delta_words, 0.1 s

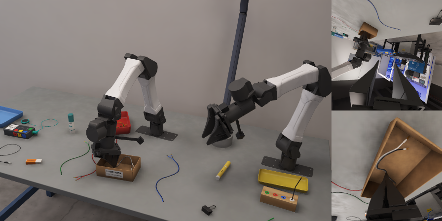R -192 808 1134, -16 99 -7, 42 0 -91, 0. L 154 629 1043, -85 48 -22, 29 8 -95, 40. Camera 830, 1 45 90, 100 -1 0

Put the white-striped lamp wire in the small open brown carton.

R left 3 down 1 near 1 tipnear 1 tipleft 3 L right 0
